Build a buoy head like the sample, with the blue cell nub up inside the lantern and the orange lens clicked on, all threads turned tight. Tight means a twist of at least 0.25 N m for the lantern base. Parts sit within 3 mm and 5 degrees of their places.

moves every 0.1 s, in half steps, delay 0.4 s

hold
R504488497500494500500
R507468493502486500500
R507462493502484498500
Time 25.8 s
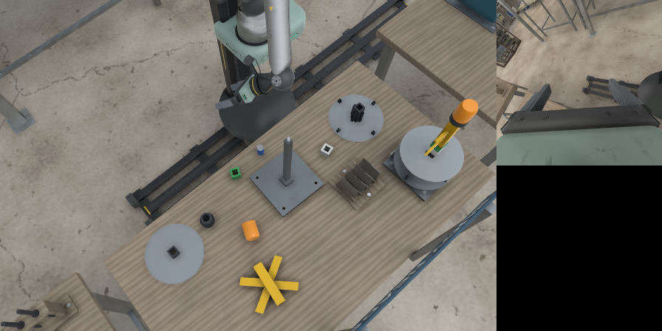C567 R459799441418557510537539584110e500704501

R507468493502488498500
R505480495502492500500
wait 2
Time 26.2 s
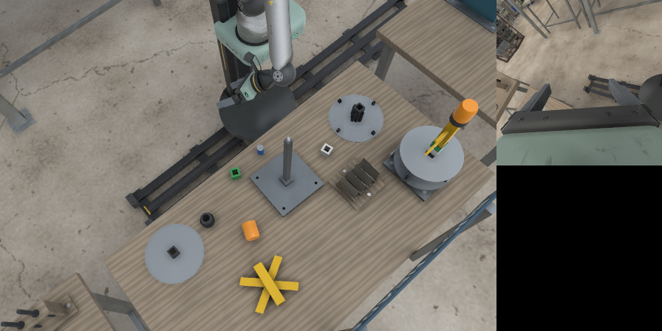C567 R460795440418557505532538587110e498702504

hold
B500505500
B500517500
B500533500
B500546500
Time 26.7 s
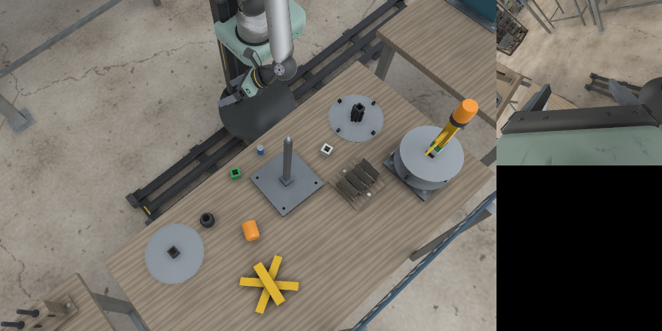C567 R460791439418558501527537589110e497701508

B500552500
R500500500 B500551500
B500544500
B500532500
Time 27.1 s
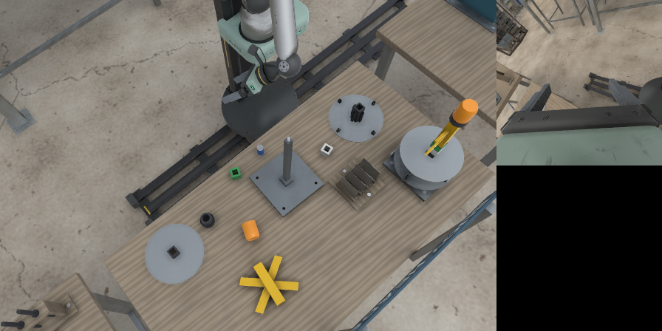C567 R466792444418558501528537589110e502701512

B500517500
hold
hold
hold
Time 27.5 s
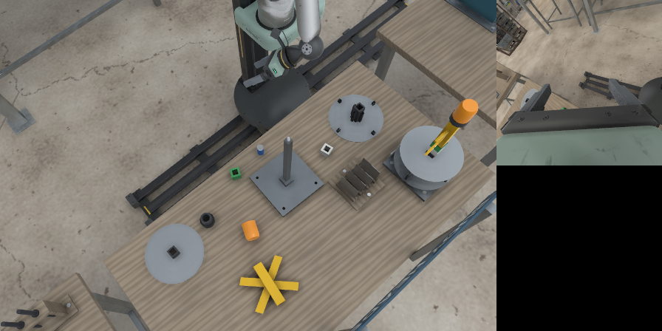C567 R483791458418557501527538589110e519701527

hold
hold
R509464491502484500460
R516426484504470497460
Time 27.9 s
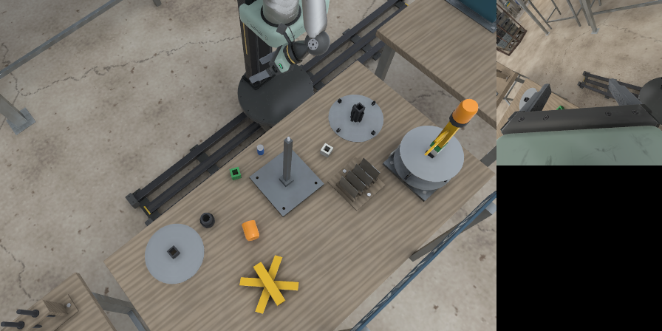C567 R486792461418557501527537589110e522701529

R520412483504464497460
R521414479506464497460
R523416479506464499461
R523420479504464499500
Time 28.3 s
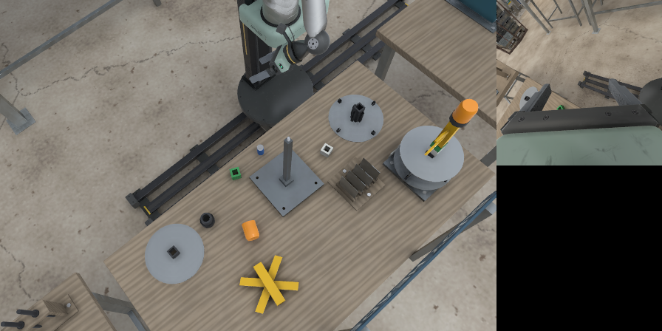C567 R486789459418558497523537590098e521700532

R531430473504464501500
R540440468507464503500
R551454462505464503500
R557464458505464503500
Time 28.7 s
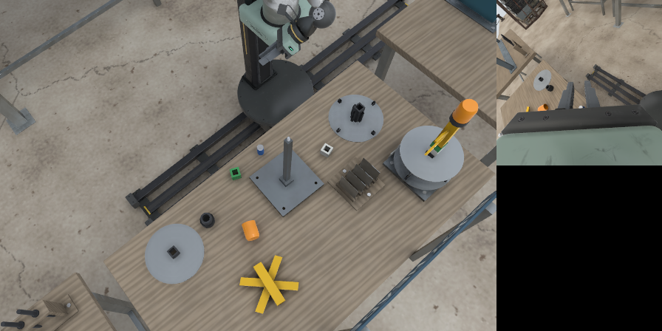C567 R491769455423560478498533594019e514695547

R562472453503464506500
R568482450503464506500
R574488449503464508500
R577492447501464508500
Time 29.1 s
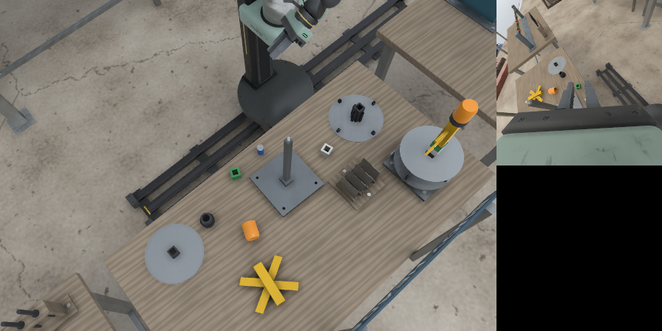C567 R500756449431560460471529591019e511695554

R581496444499464506500
R581500444499464506500
R579504446499464508500
R578510449499464508500
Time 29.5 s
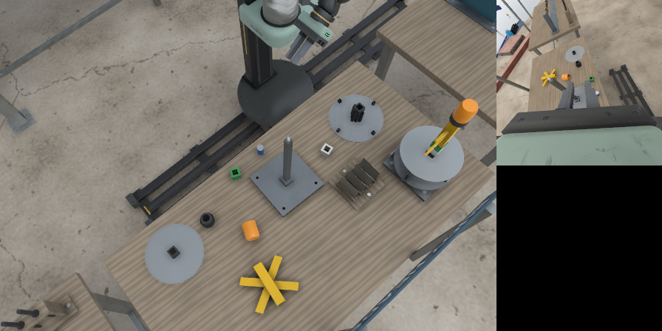C567 R515751438442558444446524581019e513695551

R572520453501462506500
R567534458503462504500
R559544463503464504500
R556552466505464503500
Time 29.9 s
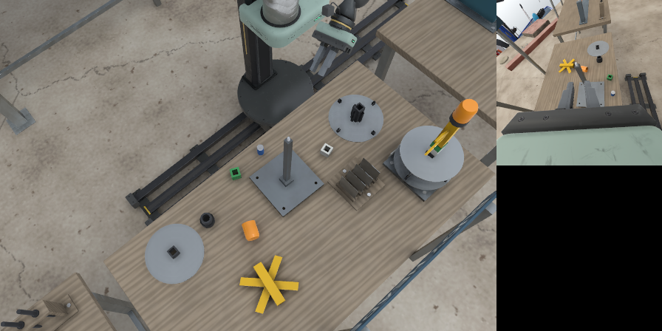C567 R533751426456555429425520563019e518696545

R550558471505464503500
R547566473505464503500
R543572476507464503500
R541574476507464503500
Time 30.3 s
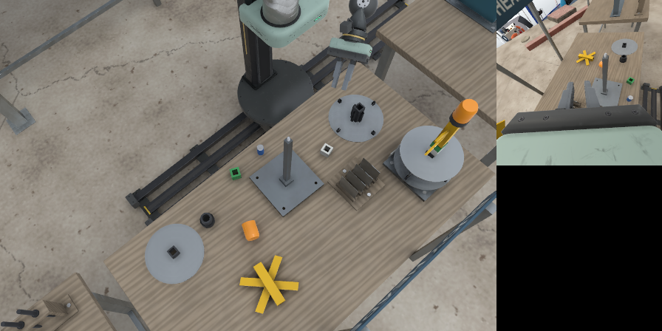C567 R548758416475555420410516540019e522698539

R539576478507464505500
R540578480507464505500
R540578480507464505500
R538580481507464505500e542530458
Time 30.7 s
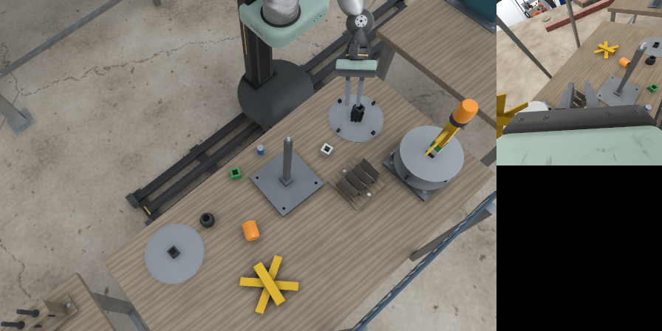C567 R559772410496558419402512514019e526700532

R536578483505466505500e572538468
R538570484503468506500e568540470
R536568483503468506500e546542457
R534576481505466505500e531546447
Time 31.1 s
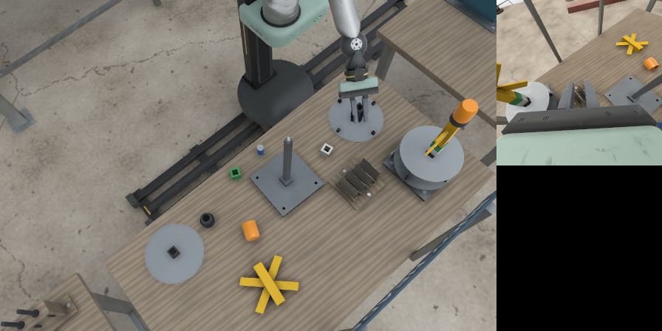C567 R568789405515562423401508487019e530705522

R536580481505464507500
R538580482503464508500
R532568485501470506500
R525554488501476506500
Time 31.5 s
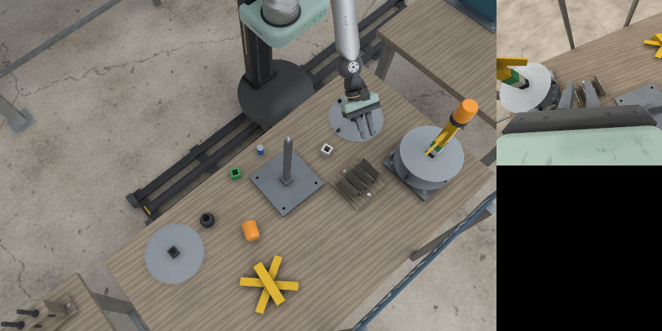C567 R576806401531566431407504463019e543714513

R513530494501486504500
R504512497
hold
hold
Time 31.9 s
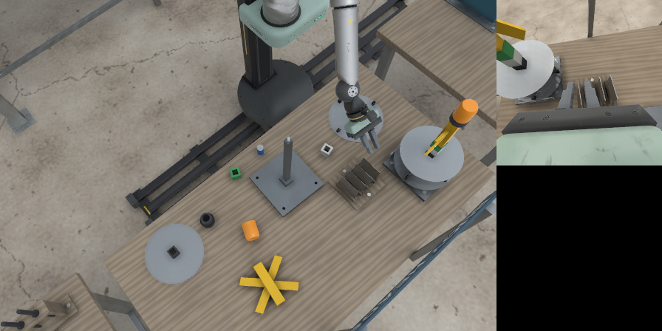C567 R584823398543570443420501440019e548726501

hold
hold
R500498498
hold
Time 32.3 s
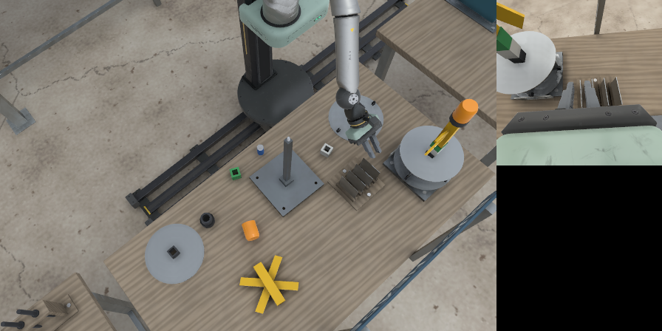C567 R586827397546571446424500435019e549729498

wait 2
R500538500
R498576500
R496580499
R496556501
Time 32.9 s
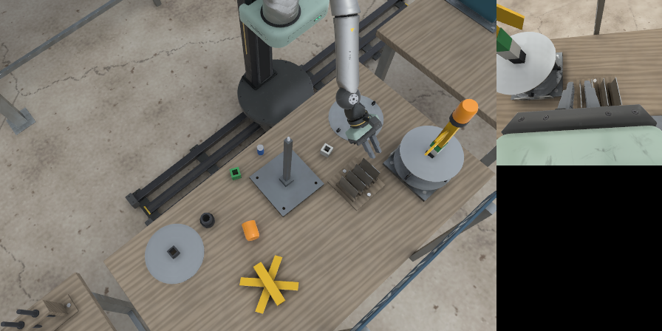C567 R586827396546571446424500435019e549729498

R498530500
hold
hold
hold
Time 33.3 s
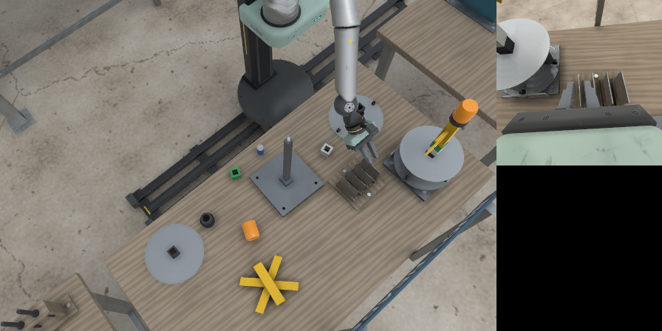C567 R585839396546571446424500435019e551735494

R507522491
R512542484
R514546484
R510534488
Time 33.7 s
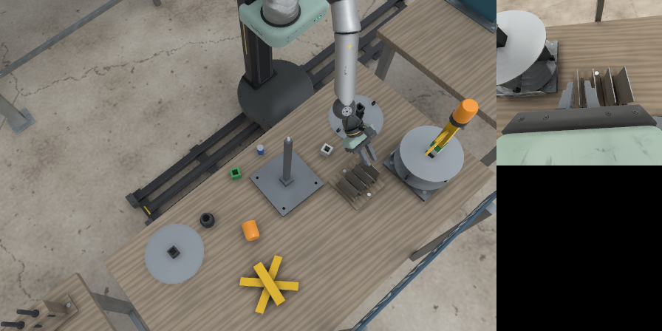C567 R585843396546571446424500435019e552738492

R507524491
R503516495
R502504498
hold
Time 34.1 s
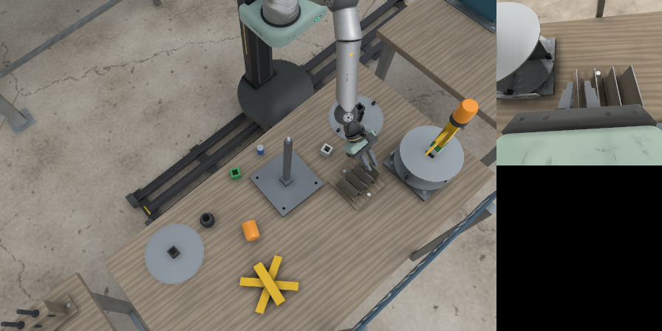C567 R587850394546571446424500435019e554744489

R500500500502500500481
hold
hold
hold
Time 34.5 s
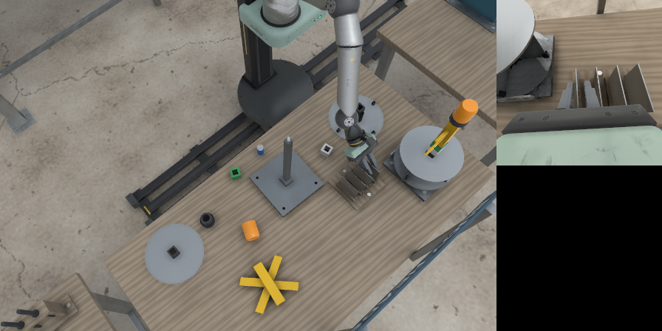C567 R588854393546571446424500435019e555748488

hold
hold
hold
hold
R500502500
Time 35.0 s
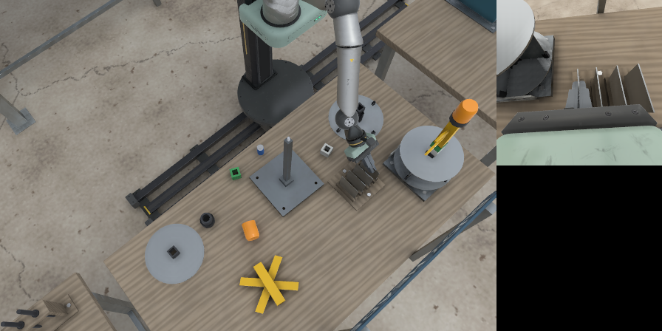C567 R588854392546571446424500435001e554748487

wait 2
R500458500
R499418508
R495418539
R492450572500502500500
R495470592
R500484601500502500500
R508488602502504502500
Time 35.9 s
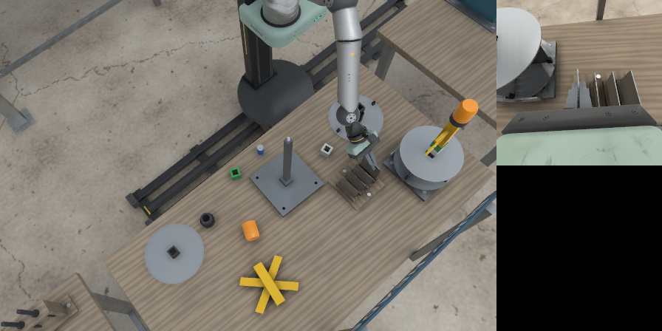C567 R588845393546571446424500435002e552741490

R514488601
R520486600
R524488598
R521490580500502500500
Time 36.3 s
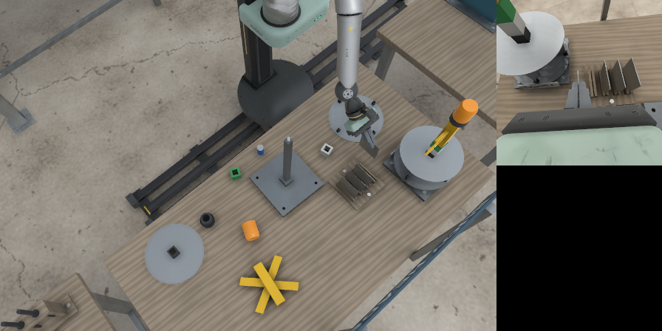C567 R587837412545571445423500437001e554727503

R514492559
R508496531
hold
hold
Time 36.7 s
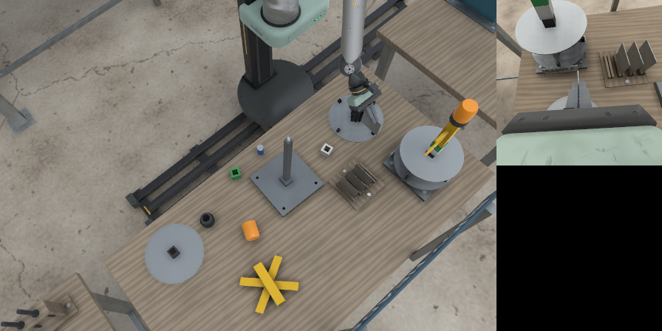C567 R591834434544571445422500438001e558719520

hold
R500506500502498502500
R500516498
R500526498502500502500
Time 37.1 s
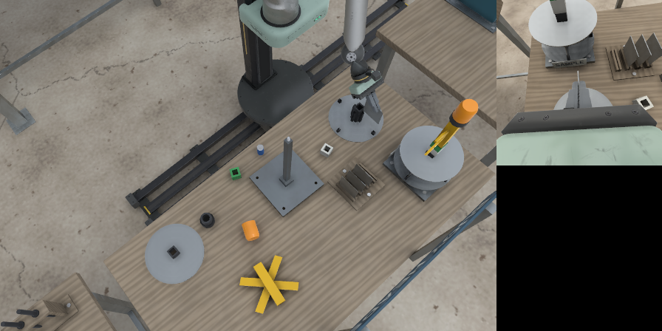C567 R593833442543571445421500438001e560717526

R502534502
R500550502
R498564502
R498558500
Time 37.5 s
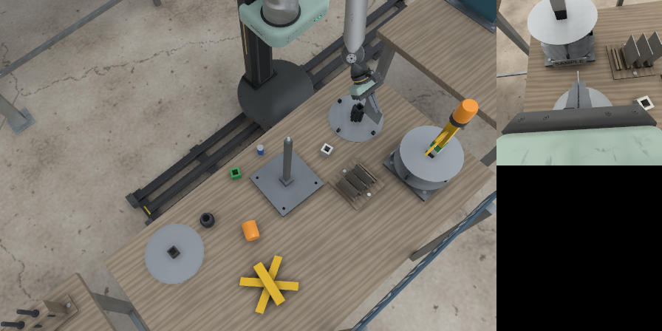C567 R593834442543572446422500438001e560717525

R500540500
R500528500
R500520500
R500514500
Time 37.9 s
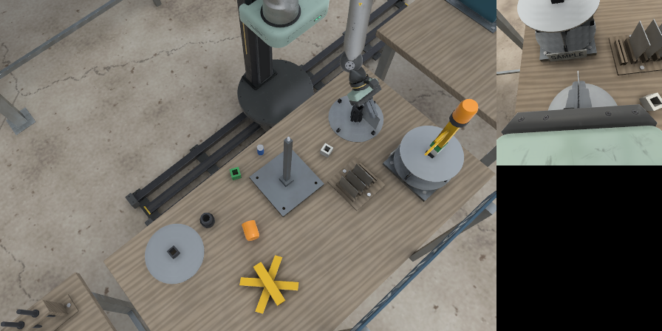C567 R593845442543573446422500438001e568725521

R500510500500500500518
hold
hold
hold
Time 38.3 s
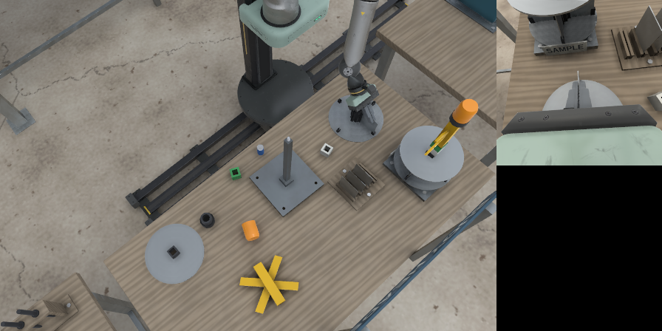C567 R593852442543573446422500438001e573731519

hold
hold
R488468516
R475442534498500498500
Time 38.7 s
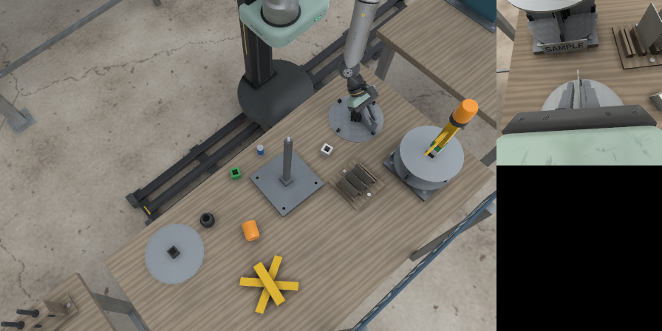C567 R593854442543573446422500438019e573733519

R463452550493500493500
R457478555486500490540
R461492550484500488540
R471498538486500490540e513512504
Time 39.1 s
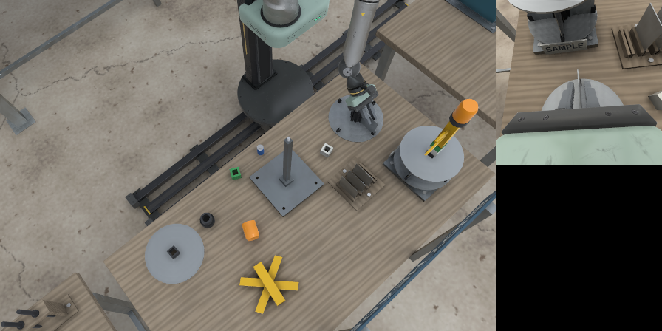C567 R592851443543573446422500438019e572730520

R484502518493500495527e506508497
hold
hold
R500500500
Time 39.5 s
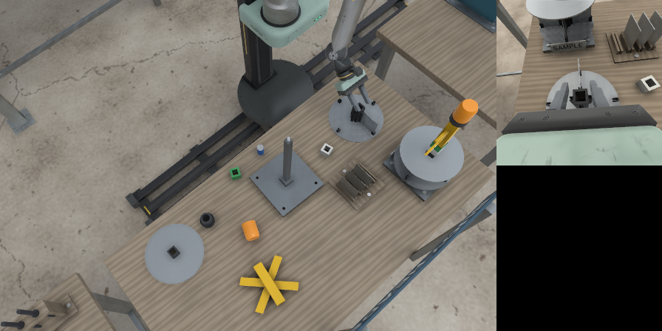C567 R583844455548565440422500438055e571725527

hold
hold
hold
R509538491
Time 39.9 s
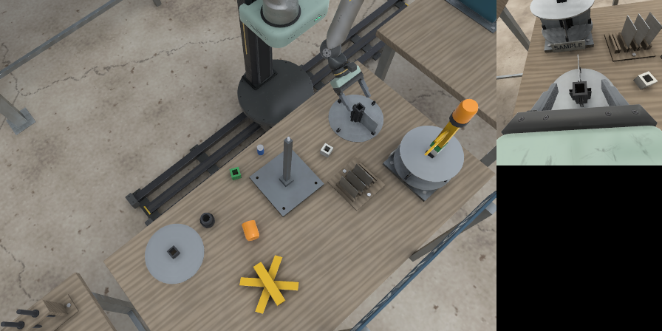C567 R581844457549562438422500438082e572726527

R516572482
R514568482
R507542489
R505526493
R504516497
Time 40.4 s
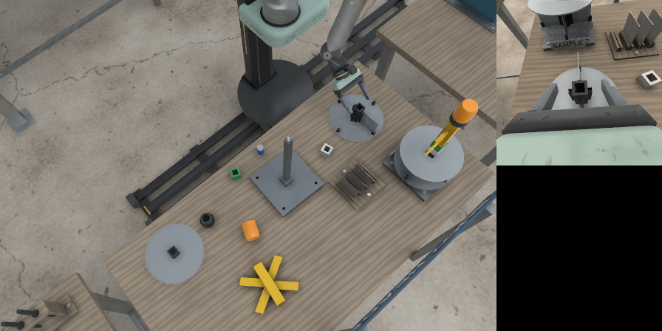C567 R582850456549562439422500438082e574729526

R500506500
hold
hold
R500500500500500500460
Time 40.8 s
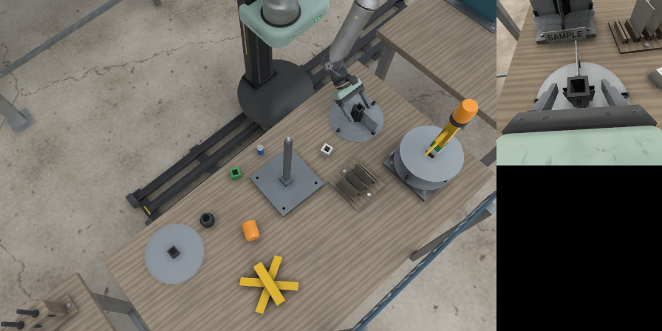C567 R584859453549562439422500438082e581741521

R500500500500500500460
R500500500500500500460
R500500500500500500490
R500500500500500500490
R500500500500500500490
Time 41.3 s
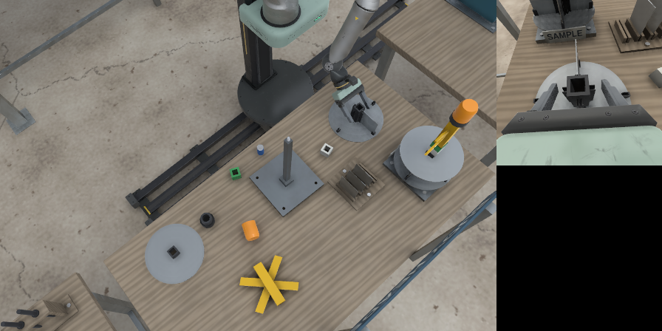C567 R584859453549562438422500438074e581742520

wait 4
R491456491
R479412479
R463402465
R451412452498498500500
R446414447e416434490
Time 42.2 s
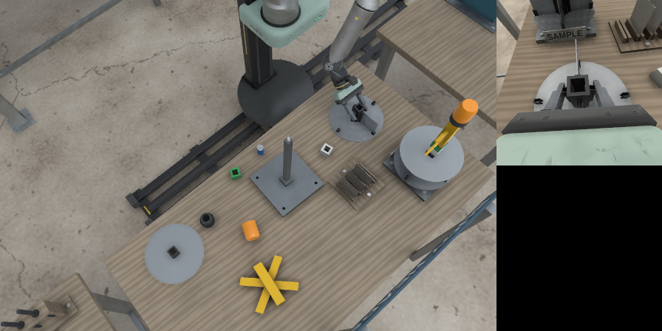C567 R584858453549562439422500438052e581742520

R446412449
R451412452500500498500
R453408456
R456406458
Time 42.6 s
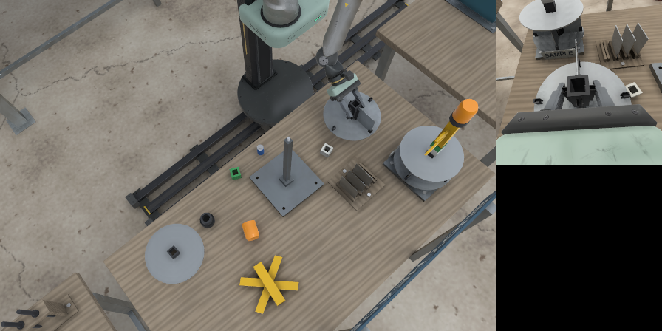C567 R575838444549562439422500437052e567725522

R456404460
R456404460
R458404462
R460404461500502500500
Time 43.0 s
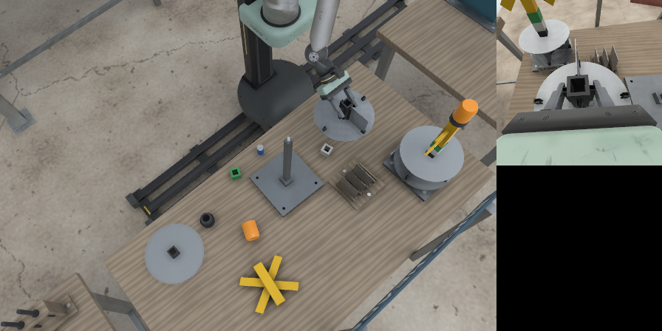C567 R564818434550562439422501437052e549711523

R460402463
R458402463
R458404462
R458404462498502500500
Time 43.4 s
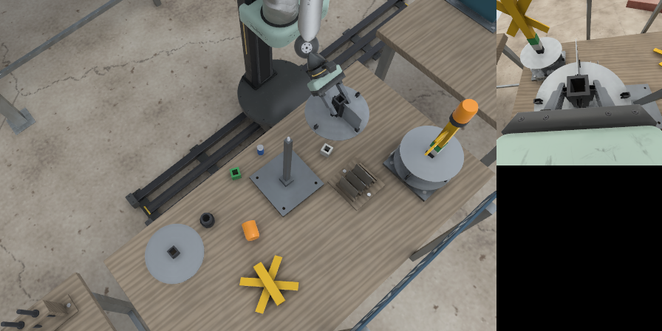C567 R555797425550562439422501437052e533703529

R456406460
R451412454e505508481
R442428448
R435456439
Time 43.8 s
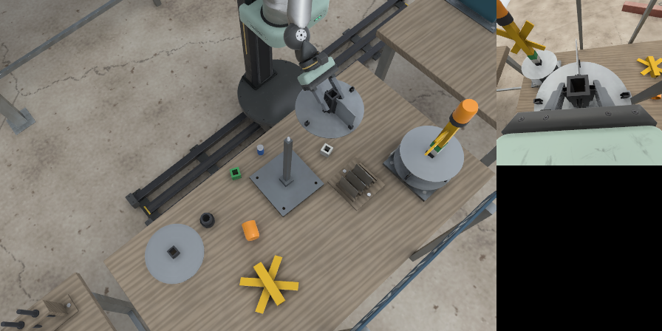C567 R545776417549562439422500438052e526700533

R423484430
R423514426500500498500
R428530431
R440530446
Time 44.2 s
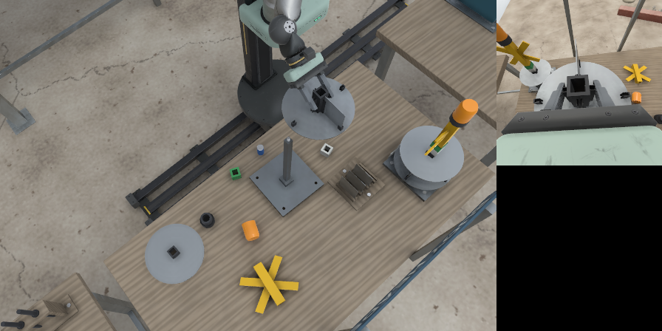C567 R534759406548562439421500438052e526701530

R456524462498500500500
R475510479
hold
hold
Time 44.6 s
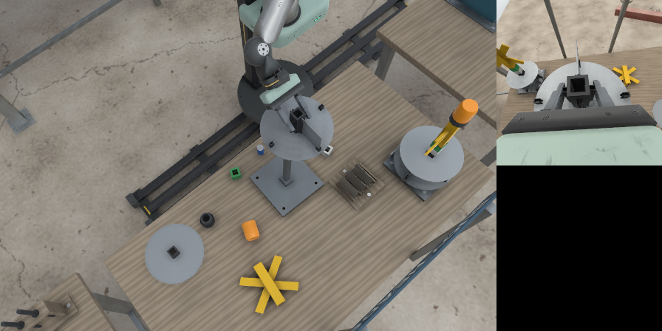C567 R517762391549562439422501438052e525710510

hold
R502516502
R503532504
R502532502
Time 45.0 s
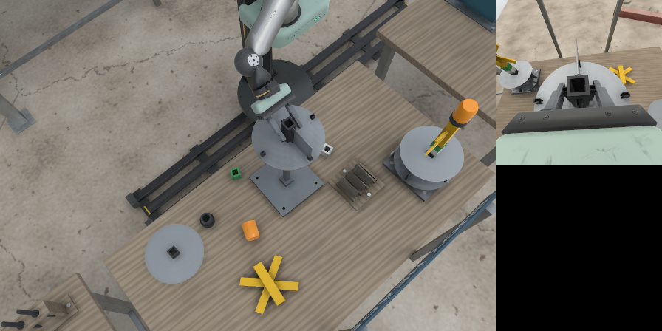C567 R513765387549562439422500438052e523715503

R500524502
R500526500
R500536500
R500562502
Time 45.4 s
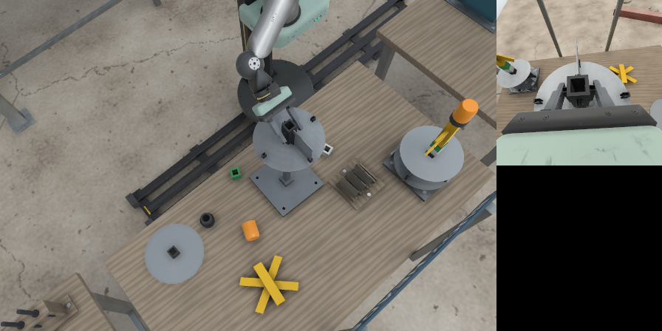C567 R513770387549562438422500438052e523715503

R500586502
R500600500
R500602502e505536463
R500600502e507538461
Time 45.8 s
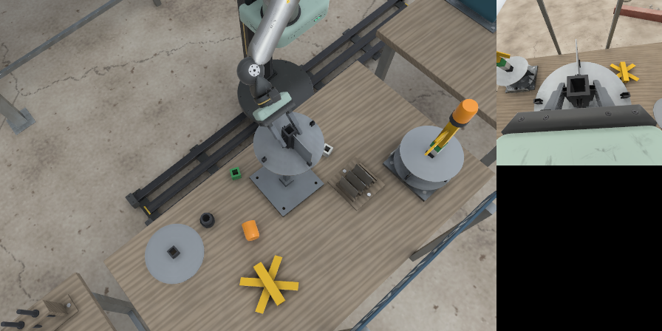C567 R513777387549562438422500438052e524716501

R500600502
R500600502
R500600502
R500598502
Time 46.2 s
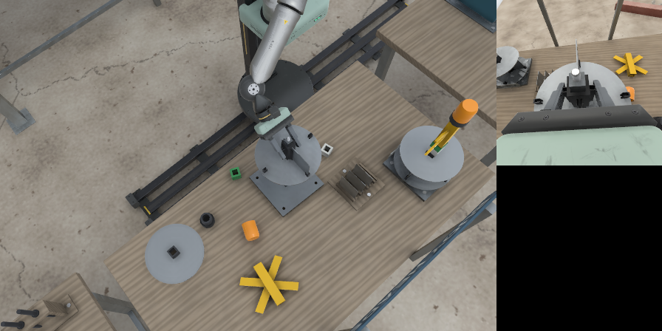C567 R513799387549561438422500438052e524722495

R500600502
R500600500
R500594500
R500576502
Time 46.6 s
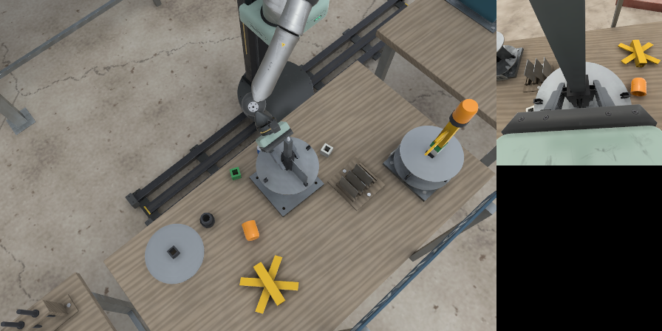C567 R513822387549562438422500438052e524731486

R500554502
R500532502
R500518500500500500522
R502506500
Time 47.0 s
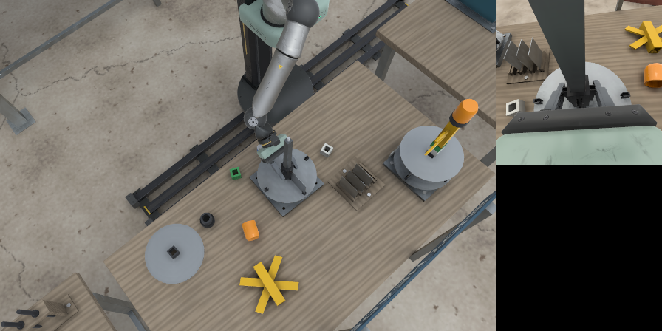C567 R513844387549562438422500438052e523744478

hold
hold
hold
hold
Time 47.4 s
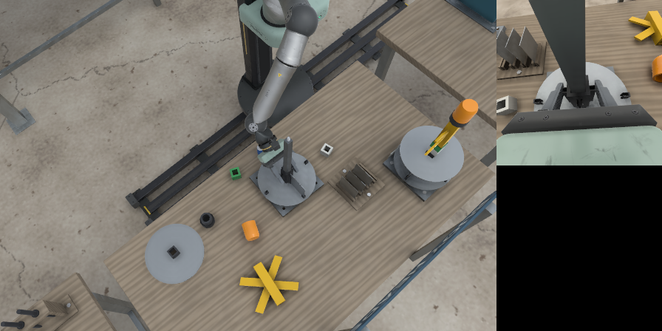C567 R513851387549561438422500438072e523750474

R474474532
R452446559
R456422559
R476412542500500500460
R491398523500500498460
R501392510500500498460
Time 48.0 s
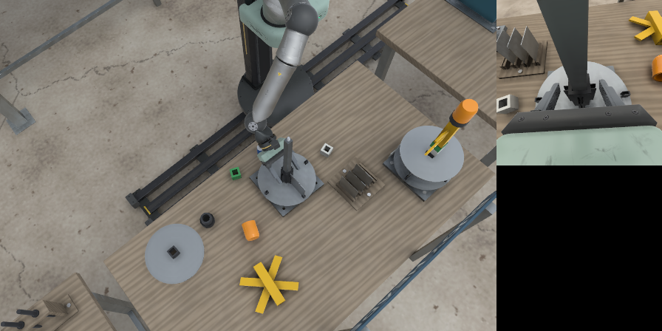C567 R511849389549562438422500438074e522748476

R505390503500502500485e512440555
R507390505
R509390505
R507390503500502498500
